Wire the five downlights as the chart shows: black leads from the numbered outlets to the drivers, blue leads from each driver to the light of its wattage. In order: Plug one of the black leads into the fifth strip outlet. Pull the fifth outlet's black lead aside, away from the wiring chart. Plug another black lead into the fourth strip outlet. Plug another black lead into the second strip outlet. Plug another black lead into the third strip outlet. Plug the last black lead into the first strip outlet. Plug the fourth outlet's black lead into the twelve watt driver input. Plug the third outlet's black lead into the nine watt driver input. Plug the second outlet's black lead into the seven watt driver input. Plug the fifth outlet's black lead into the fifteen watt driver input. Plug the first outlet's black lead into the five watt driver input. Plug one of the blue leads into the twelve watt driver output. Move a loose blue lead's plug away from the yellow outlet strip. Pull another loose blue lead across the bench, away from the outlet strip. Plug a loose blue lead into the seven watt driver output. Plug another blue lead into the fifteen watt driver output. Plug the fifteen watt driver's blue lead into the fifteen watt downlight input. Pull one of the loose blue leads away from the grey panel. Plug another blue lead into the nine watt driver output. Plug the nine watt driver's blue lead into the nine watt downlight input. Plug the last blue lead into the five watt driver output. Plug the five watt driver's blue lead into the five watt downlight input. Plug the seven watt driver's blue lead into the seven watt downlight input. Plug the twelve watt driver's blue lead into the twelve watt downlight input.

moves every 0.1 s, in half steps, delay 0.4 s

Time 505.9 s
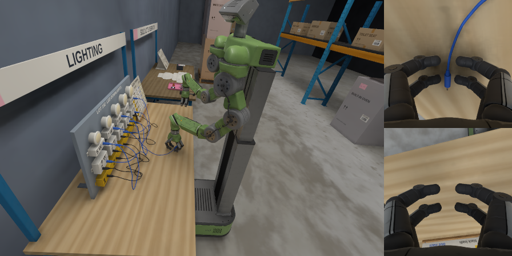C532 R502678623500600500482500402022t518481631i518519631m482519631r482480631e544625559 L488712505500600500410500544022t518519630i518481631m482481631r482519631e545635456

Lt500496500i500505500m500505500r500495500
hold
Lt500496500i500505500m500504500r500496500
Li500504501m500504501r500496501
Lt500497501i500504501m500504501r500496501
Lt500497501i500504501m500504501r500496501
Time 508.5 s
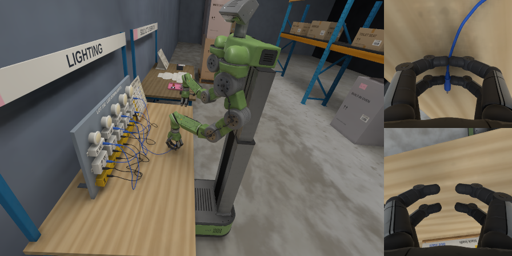C532 R502678623500600500482500402022t518481631i518519631m482519631r482480631e544625559 L488707505500600501410500544000t519507630i518495630m482489629r482511629e546634456

hold
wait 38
L493482501499492501500
L484460504499480501500
L476438509500468500500
L470422511501458499500
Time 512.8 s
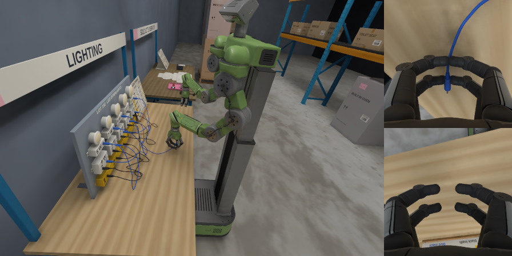C532 R502678623500600500482500402022t518481631i518519631m482519631r482480631e544625559 L488705505500600500410500544000t519507630i518495630m482489629r482511629e546633455

L464416514503450500500
L461418517503446500500
L461422519503444500500
L461426522503442500500
L462432524503442500500
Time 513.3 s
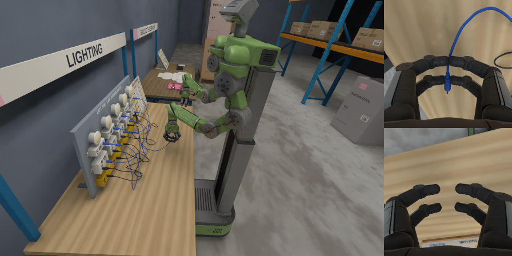C532 R502678623500600500482500402022t518481631i518519631m482519631r482480631e544625559 L480688508499600501401499512000t519507630i518495630m482489629r482511629e541628459

L463438525504442502500
L463440528506442503500
L463442528507442505500
L462444529507442505500i500522483
L460444531507442505500
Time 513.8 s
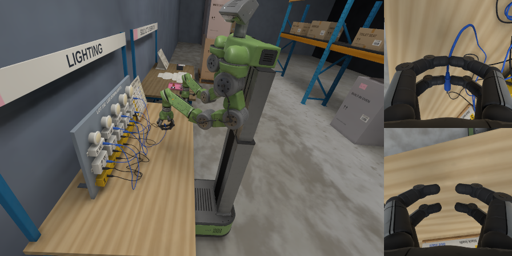C532 R501678623500600500482500402022t518481631i518519631m482519631r482480631e544625559 L469669514498600504409499459000t519507630i518495630m482489629r482511629e532618466

L459446529504444504500
L456450529503444506500
L450454532503442506500
L446458530501442504500
L432468527501448504500
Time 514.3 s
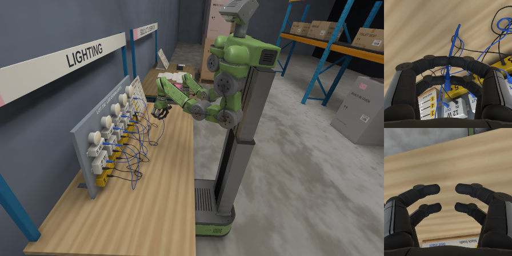C532 R502678623500600500482500402022t518481631i518519631m482519631r482480631e544625559 L459655522492599506440500420000t519507630i518495630m482489629r482511629e525610472

L421480523503456503500
L414496516503470503500
L413510506501484504500
L424516499
L439516496
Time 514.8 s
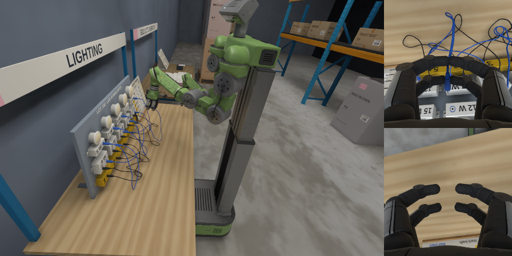C532 R502678623500600500482500402022t518481631i518519631m482519631r482480631e544625559 L442645531487599501488499401000t519507630i518495630m482489629r482511629e512599482

L459512497501502501500
L475508496
L489504497
hold
hold
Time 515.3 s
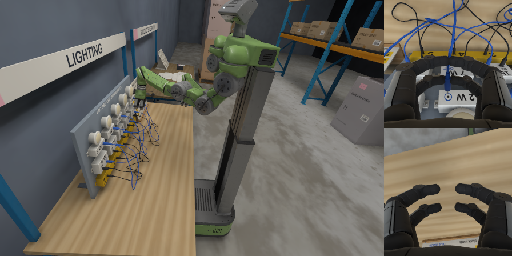C532 R501678623500600500482500402022t518481631i518519631m482519631r482480631e544625559 L422648532487599499499499400000t519507630i518495630m482489629r482511629e495591489

hold
hold
hold
hold
L497500497501500501500
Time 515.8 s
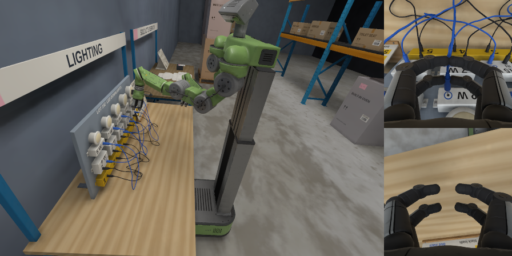C532 R502678623500600500482500402022t518481631i518519631m482519631r482480631e544625559 L419649532486599500498500400000t519507630i518495630m482489629r482511629e492590490

L493500495
L493500495
L494498497
L494498497
L494498497
L496494498
L497490497
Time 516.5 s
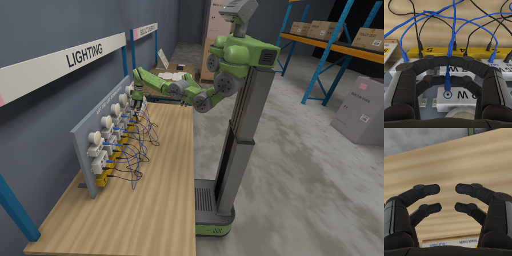C532 R501678623500600500482500402022t518481631i518519631m482519631r482480631e544625559 L417649532486599500498500400000t519507630i518495630m482489629r482511629e492590490

L494488497
L493488498
L493488498
L490492498
L490494498r500479486
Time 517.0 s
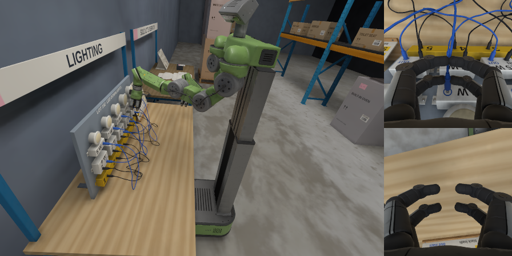C532 R502678623500600500482500402022t518481631i518519631m482519631r482480631e544625559 L416649532486599500498500400000t519507630i518495630m482489629r482511629e490589490

L487492498
L486492497
L483490496
L482490498
L482490498m500521486
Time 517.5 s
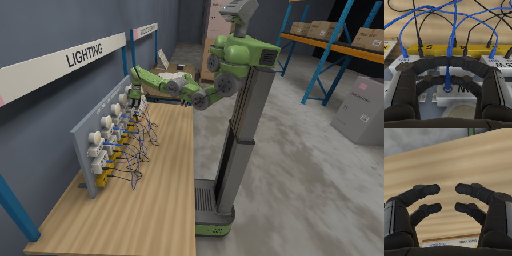C532 R502678623500600500482500402022t518481631i518519631m482519631r482480631e544625559 L414648532486599500498500400000t519507630i518495630m482489629r482511629e488587491

hold
L487490498
L493492498
L496494498
L500496497
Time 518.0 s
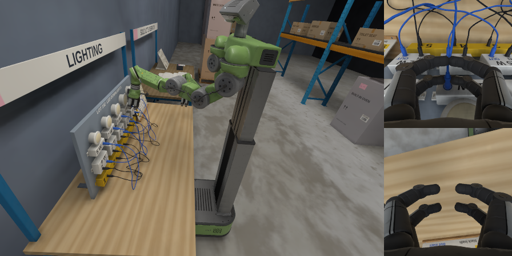C532 R502678623500600500482500402022t518481631i518519631m482519631r482480631e544625559 L413648532486599500498500400000t519507630i518495630m482489629r482511629e487585491

L504498499
L504498499
hold
hold
hold
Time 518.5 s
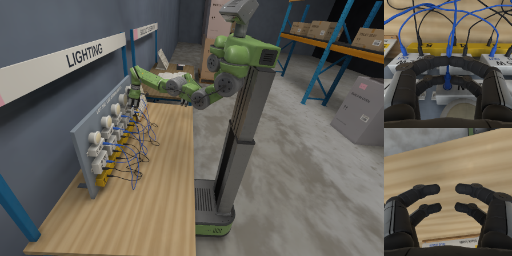C532 R501678623500600500482500402022t518481631i518519631m482519631r482480631e544625559 L413648532485599500498500400000t519507630i518495630m482489629r482511629e488586491

hold
L503498497t500489491i500519486m500518488r500482488
Lt500498496i500506494m500507495r500493495e501526499
L503500497500500503500t500509500i500491499m500496500r500504500
Lt500512501i500486500m500492501r500508501
Lt500512502i500484501m500492501r500509501
Li500490502m500493502
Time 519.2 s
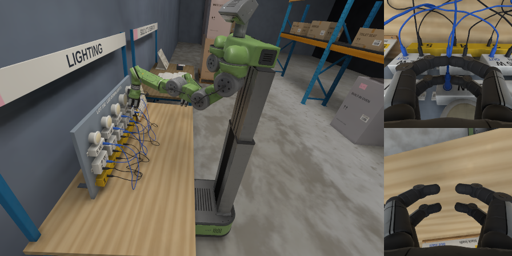C532 R501678623500600500482500402022t518481631i518519631m482519631r482480631e544625559 L413648532486599500498500400000t519507630i518495630m482489629r482511629e488586491

L501498499t500502501i500497501m500498501r500503501
Lt500499500r500500501
L504490499r500499500
L510486496
L530486497
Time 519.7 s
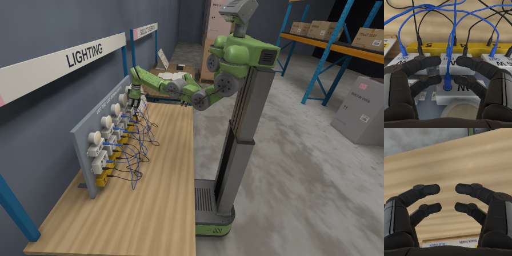C532 R502678623500600500482500402022t518481631i518519631m482519631r482480631e544625559 L413648532484599500498500400024t519520630i518480630m482481630r482519630e489589491

L554486497
L578486496
L596488496500498497500
L604496492
L602506488499500496500
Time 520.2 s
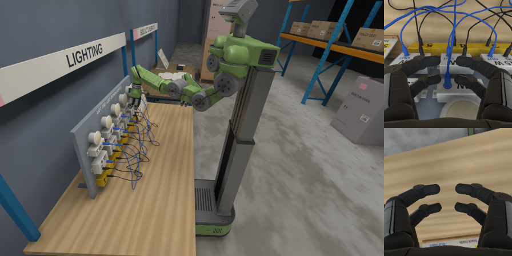C532 R501678623500600500482500402022t518481631i518519631m482519631r482480631e544625559 L416646532484599500498500400022t519519630i518481631m482481631r482519631e491590490

L597522482499500493500
L593536477499498490500
L588546474499498490500
L585554471500500492500
L581560470499500493500
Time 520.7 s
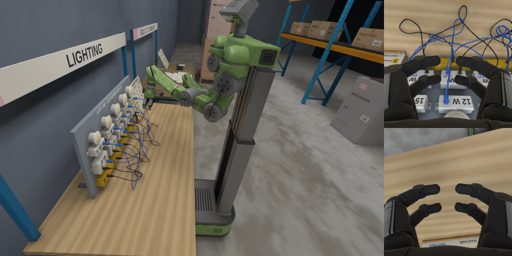C532 R502678623500600500482500402022t518481631i518519631m482519631r482480631e544625559 L440644531484599501499501400022t519519630i518481631m482481631r482519631e510598484

L576566468498500491500
L572570469499500490500
L568570471
L565572468500500494500
L562574467499500493500
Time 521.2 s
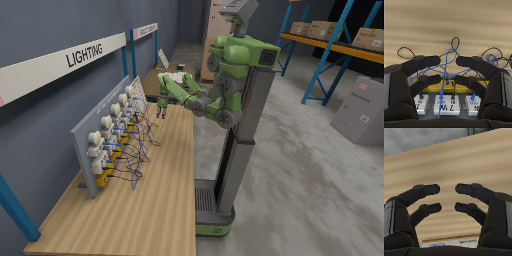C532 R501678623500600500482500402022t518481631i518519631m482519631r482480631e544625559 L464657524490600501500501400022t519519630i518481631m482481631r482519630e527607473

L557566470500500494500
L548554475502500496500
L535540482500500497500
L522526488
L513512494
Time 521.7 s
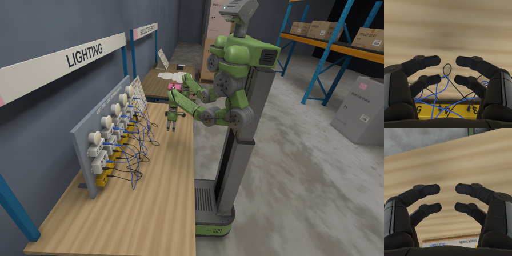C532 R502678623500600500482500402022t518481631i518519631m482519631r482480631e544625559 L482677516497600500500500400022t519519630i518481631m482481631r482519630e539614462

hold
hold
hold
hold
hold
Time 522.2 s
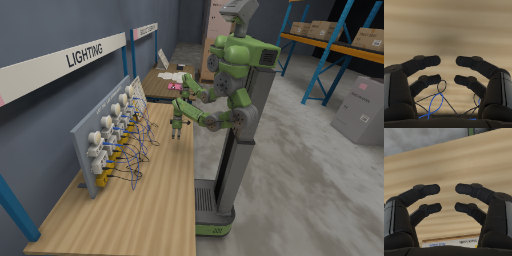C532 R502678623500600500482500402022t518481631i518519631m482519631r482480631e544625559 L490687512499600500500500400022t519519630i518481631m482481631r482519630e545618457

hold
hold
hold
hold
hold
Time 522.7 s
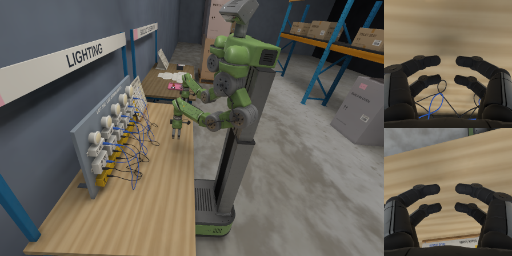C532 R502678623500600500482500402022t518481631i518519631m482519631r482480631e544625559 L490687512499600500500500400022t519519630i518481631m482481631r482519630e545617457

hold
hold
hold
hold
hold
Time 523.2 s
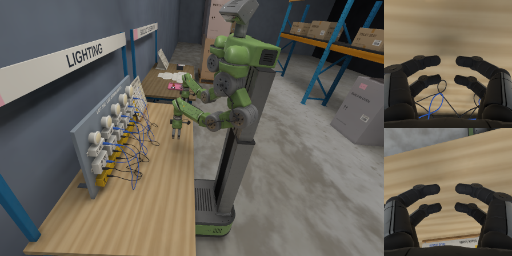C532 R502678623500600500482500402022t518481631i518519631m482519631r482480631e544625559 L490687512499600500500500400022t519519630i518481631m482481631r482519630e545617457

done
